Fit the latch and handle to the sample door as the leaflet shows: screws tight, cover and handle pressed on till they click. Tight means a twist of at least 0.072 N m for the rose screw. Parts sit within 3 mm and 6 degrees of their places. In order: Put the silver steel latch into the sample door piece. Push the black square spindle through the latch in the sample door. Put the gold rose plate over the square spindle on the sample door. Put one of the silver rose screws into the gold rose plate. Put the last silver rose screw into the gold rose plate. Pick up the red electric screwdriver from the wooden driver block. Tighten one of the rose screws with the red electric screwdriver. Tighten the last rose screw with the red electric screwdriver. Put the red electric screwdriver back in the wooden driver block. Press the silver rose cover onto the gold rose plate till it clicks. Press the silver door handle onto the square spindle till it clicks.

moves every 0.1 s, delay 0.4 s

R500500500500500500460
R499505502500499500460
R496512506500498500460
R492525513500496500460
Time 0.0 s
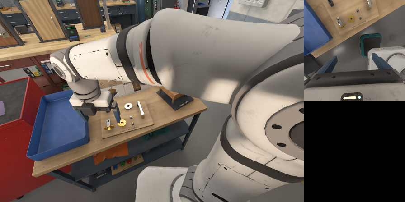C547 R454599312501600501600499497110e530518263

R488538519500493500460
R485547523500490500460
R483550525500489501460
R484551526500488501464
R484552526500487501500
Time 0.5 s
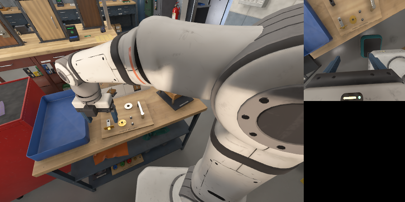C547 R451608316501600500600499502081e524519268

R484552525500488500500
R484552525501490500500
R486548522501493500500
R489541519
R492529513500499501500
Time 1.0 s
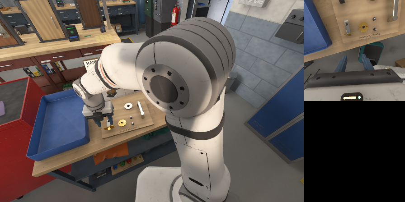C547 R443634329500600499597500523037e505526282

R495518507500499501500
R497509503
R499505501
hold
hold
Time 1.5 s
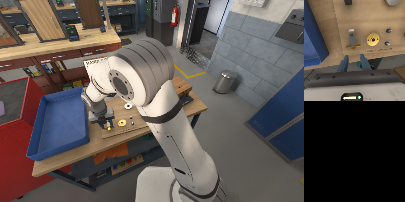C547 R438654337500600499595500530036e493534293

hold
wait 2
R499505502
R499510503
R499515504
R499517503501500500500
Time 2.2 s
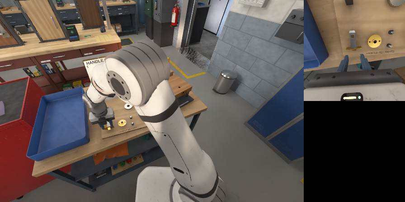C547 R438654338500600500595500530036e493535294

R499517502
R500517501
R500513501
R500509500
R500505499
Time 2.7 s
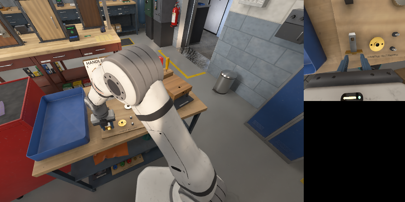C547 R437662339500600500595500530036e489538297

hold
hold
R500499500500500500464
hold
hold
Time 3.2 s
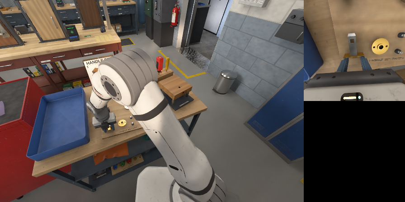C547 R437666339500600500595500530036e487540298

hold
hold
hold
hold
hold
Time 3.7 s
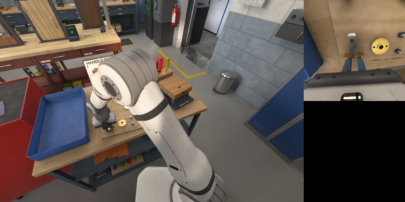C547 R437666339500600500595500530015e487540298

R500491500
R502482501
R513474505
R527472510500499500500
R541475516
R550480518500498500500
R555485520500497499500
R555486520500495499500
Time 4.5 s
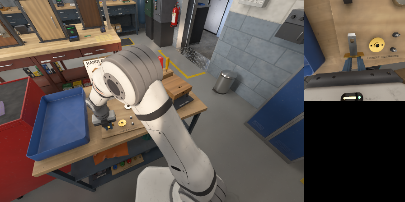C547 R441658341500600501595500530015e494535296

R555487520500495499500
R555487521500495500500
R556488521501495500500
R556489521501496499500
R556489521500496499500
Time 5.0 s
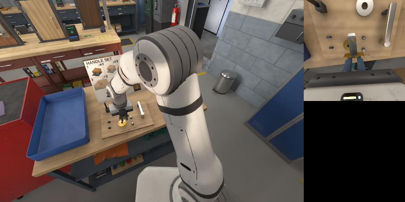C547 R466649350499600500593500536015e510528295

R556489521500496499500
R556489521501496499500
R556489521501497499500
R556489521500497499500
R556490522500496499500
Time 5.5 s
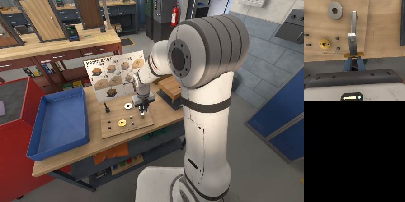C547 R498643361499600500590501543015e523525294

R556491521500495499500
R556490522501495499500
R556491521501495500500
R556491521500495500500
R556492521500496499500
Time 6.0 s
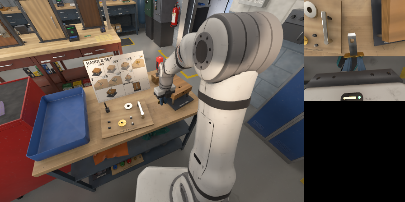C547 R526638371500600500587500549015e533525296

R555493521500497499500
R548495518
R540497515
R526500511501499499500
R515502506
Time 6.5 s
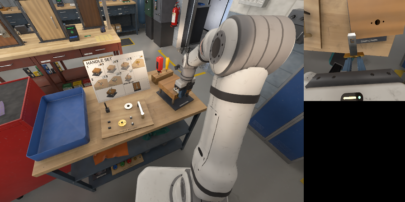C547 R552634380500600500583500555015e543527302

R507501502
R503500501
hold
hold
hold
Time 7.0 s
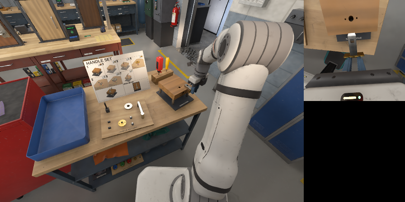C547 R567633386500600500582500557015e548530306

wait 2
R500507498
R501516496
R501527495
R501532494
R500532494500501500500
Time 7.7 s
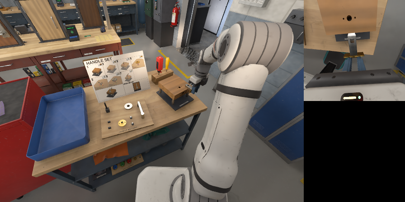C547 R567634386500600500582500557015e548530307

R500527495
R497517501
R494508507
R493502510
R493500509
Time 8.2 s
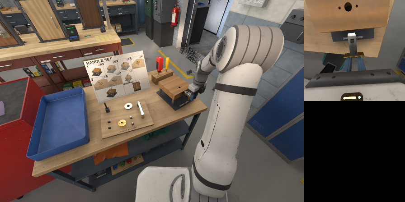C547 R568649383500600500583500556015e550533312

R493499510
R492499511
R488500517
R487500519
R487500518
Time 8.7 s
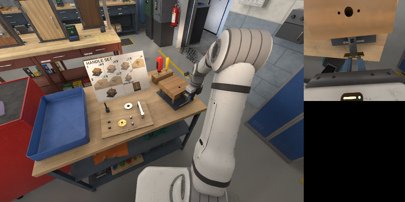C547 R565651387500600500583500556015e549536315

R489500515
R492500511
R494500508
R497501505
hold
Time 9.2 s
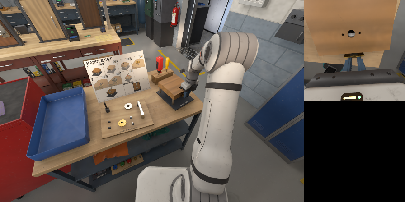C547 R559651396500600500583500556015e546539320

hold
R500500500500500501515
hold
hold
hold
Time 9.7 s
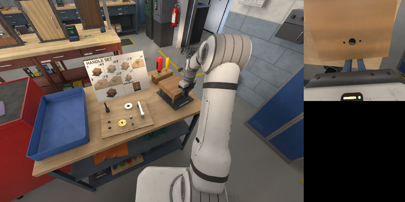C547 R557651398500600500583500556015e546540322

hold
hold
hold
hold
R503493496
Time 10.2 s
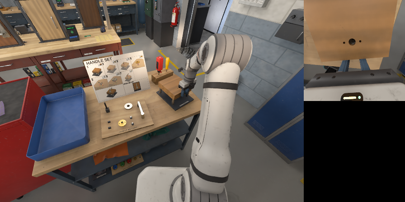C547 R557651398499600500583501556030e546540322

R503486490500500500497
R495479479500501500500
R484478469500502499500
R475483459500503499500
R471490454500503500500
R466495456499503501500
R460497461499503500500
R453498470499503500500
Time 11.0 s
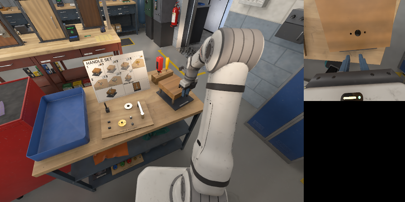C547 R554643388500600500584500554027e543531309

R448498477
R445498486500503501500
R443498491500504501500
R442498496500504501500
R441498499499504500500
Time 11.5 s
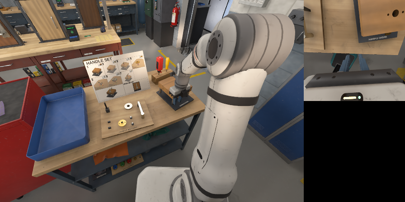C547 R534641369500600500587500550027e535524295

R441498502499504500500
R441498503499503501500
R442498505500503501500
R442498506500503501500
R442499507500503501500
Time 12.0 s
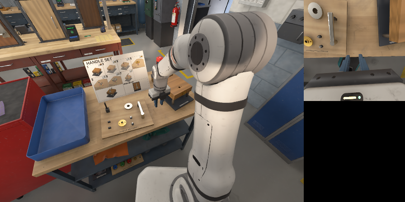C547 R505640366501600500590499544027e525525295

R443499508500503501500
R443499508500503501500
R442499507500503501500
R442499507500504500500
R443499508500504500500
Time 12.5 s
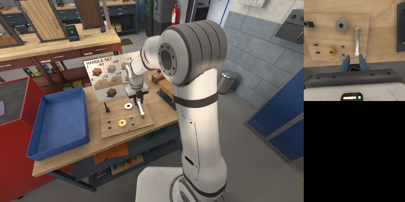C547 R475639369501600500592500539027e512530301

R444501508500504501500
R446502507500503501500
R453503505
R462503504
R475504503
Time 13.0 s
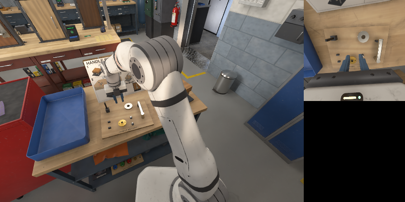C547 R446638373501600500594499533027e496541308

R486504502
R494503501
R498501501
hold
R500500500500501500500
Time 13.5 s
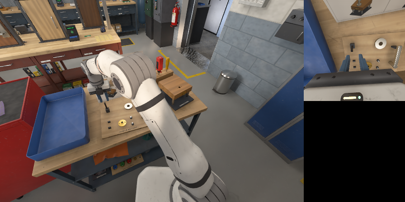C547 R427640376501600500595500531027e486550312

hold
hold
hold
R500507502
R500514505
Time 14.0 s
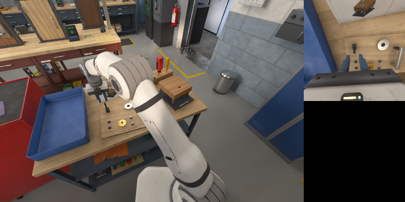C547 R425641376500600500595500530027e485551312

R500520505
R500520503500501501500
R500518500
R500513500
R500507500
hold
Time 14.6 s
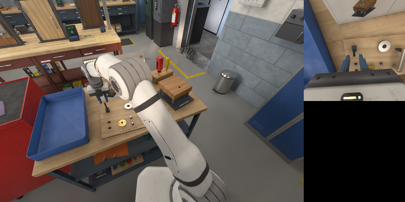C547 R425647377500600500595500530027e484554314

hold
R500500500500500500473
hold
hold
hold
hold
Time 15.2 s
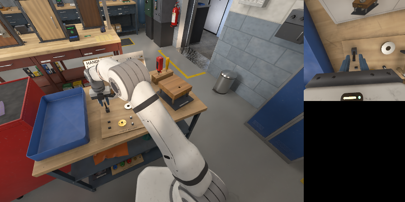C547 R425651378499600500596501529027e483555315

hold
hold
hold
R500491500
R500482500
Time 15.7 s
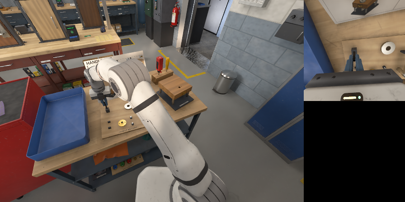C547 R425651378499600500596501529007e483555315

R502470500
R507465501500499500500
R524467506
R541474511500499500500
R552481514500498500500
R555484515500496499500
R556487515500495499500
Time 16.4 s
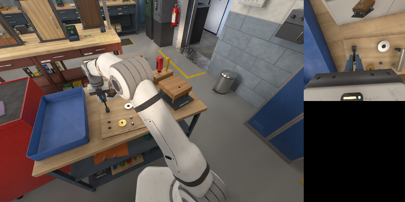C547 R429638379499600500595501530007e488549313

R556487515500495499500
R556488515500496500500
R556488515500496500500
R556489515500496499500
R556489515500496499500
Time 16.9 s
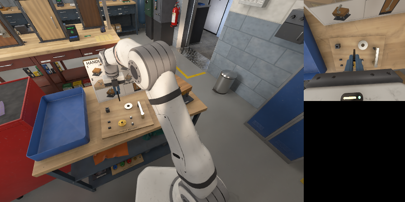C547 R454631385499600500594501535007e503539312

R556490515500496499500
R557490515500497500500
R557490516501497500500
R556491516501496500500
R556492515500495499500
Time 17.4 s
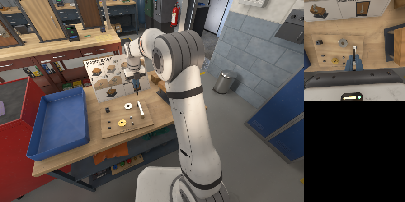C547 R483625392500600500591501542007e517535311

R556492515500496499500
R557493515500496499500
R557494515500495500500
R556497515500495500500
R555499515501496499500
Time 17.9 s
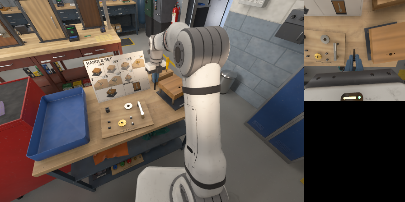C547 R512620400500600500587501549007e528534313

R548502513501498499500
R539506510
R524508506500499500500
R511508503
R503505501
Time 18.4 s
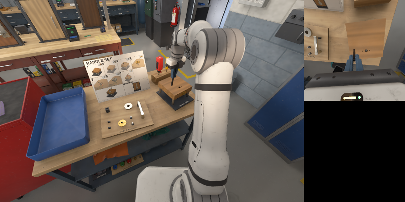C547 R543619408500600500583500555007e539537318

hold
R501500500
hold
R500500500
hold
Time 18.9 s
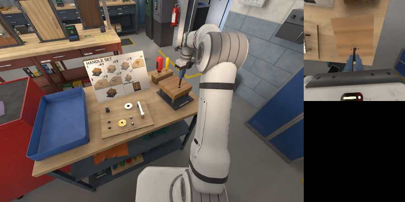C547 R550622409500600500583500556007e542539320

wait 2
R501503500
R501508499
R501511499
R501510499500500499500
R501510500
R500511500
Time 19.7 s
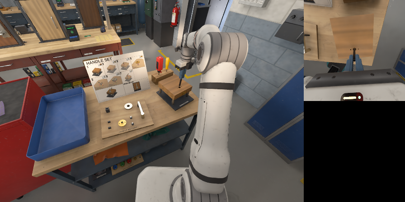C547 R550624409500600500583500556007e542539321

R500511500
R500512500
R500515500
R500519500
R500518500
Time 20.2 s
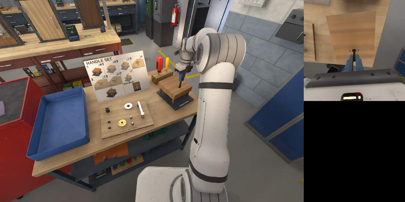C547 R550629409501600500583500556007e542540322

R500515500
R500511500
R500508499
R500505500
hold
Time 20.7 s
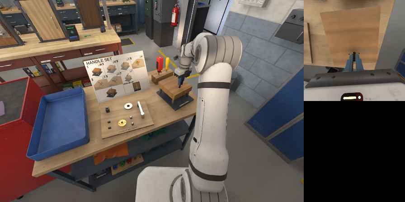C547 R550638409500600500583500556007e542542324

hold
R500501500500500500517
R500500500
hold
hold
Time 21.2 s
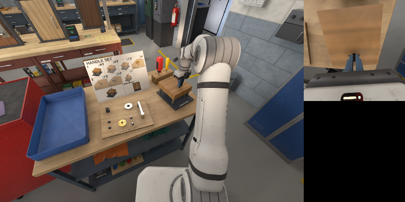C547 R550639410500600500583500556007e542543325

R500499499
hold
hold
hold
hold
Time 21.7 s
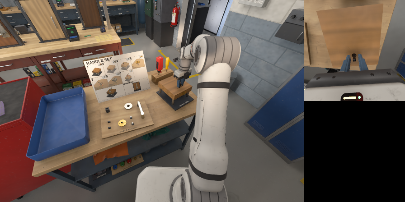C547 R550640409500600500583500556024e542542325

hold
R500492500
R499483500500500500540
R494471496500501500540
R487466491500502500540
R473472483500502500538
R460485475500503500500
R453497470499504500500
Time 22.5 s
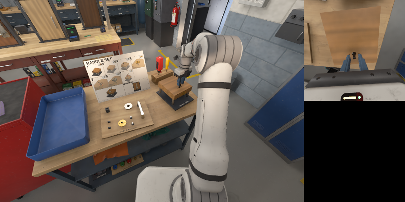C547 R549633409500600500583499556032e542540322

R452504470499505501500
R453509470499505501500
R453512471500505500500
R453513470500505500500
R453515470500504501500
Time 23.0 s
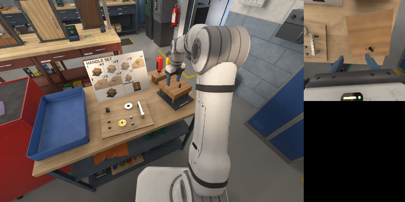C547 R530626397501600500586500550070e534532311

R454516471500504501500
R454517471499504500500
R454517471499504500500
R454518471500504501500
R455518471500504501500
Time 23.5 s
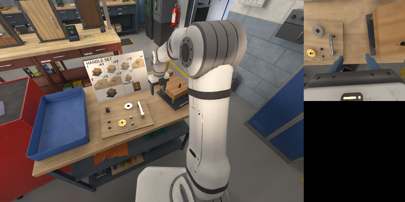C547 R506634382500600501590499543070e525529304

R455518471500504500500
R455518472499505500500
R454519472499505501500
R455519472500504501500
R457519473500503501500
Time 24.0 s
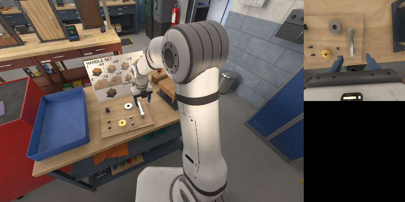C547 R480644366501600500593499536070e515529301

R463518477
R471516482500501500500
R482512488
R490507493
R496504497
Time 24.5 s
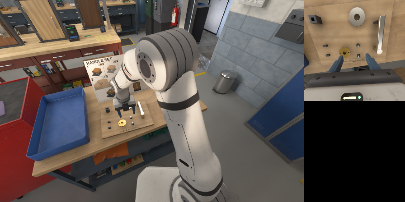C547 R460653355500600500595500530070e504533300

R498502499
hold
R500500500
hold
hold
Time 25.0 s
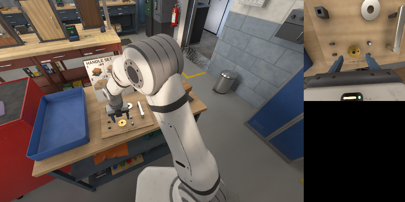C547 R454657351501600500595499530070e499535300

hold
R499506501
R499513503499500501500
R499519503
R500519502
R500516500
R500512500
R500507500
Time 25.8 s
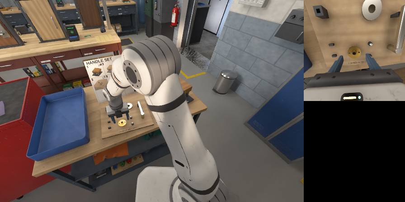C547 R454660352500600499595500530070e498537303

hold
hold
R500500500501500500460
R500500500500500500460
R500499500500500500460
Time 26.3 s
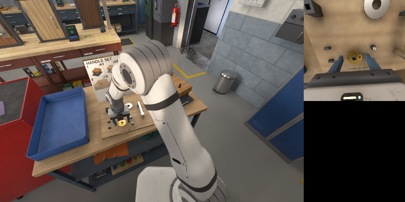C547 R454667352500600499595501530070e495539305

R500499500500500500460
R500500500500500500460
R500500500500500500490
R500500500500500500490
R500500500500500500490
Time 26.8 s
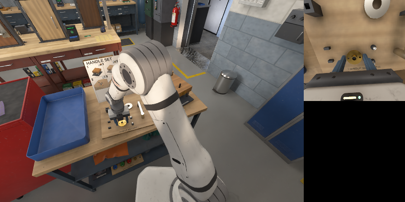C547 R454667352499600500595501530049e495539305

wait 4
R501491500
R504482502500499500500
R517475510
R531473519500499500500
R542473526500498500500
R546475528500496500500
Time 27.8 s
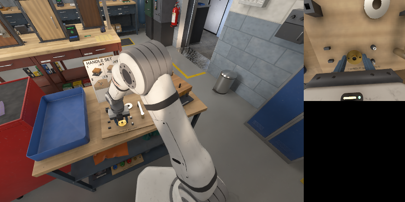C547 R454665352500600500595501530049e497538304

R547478529500495499500
R547480529501495499500
R548481530501495499500
R548480529500495500500
R548481530500496500500
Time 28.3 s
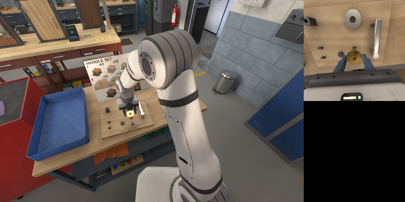C547 R472652363499600499594501534049e511532303

R548482530500496499500
R548482530501496499500
R549483530501496499500
R549483530500496500500
R549484530500496500500
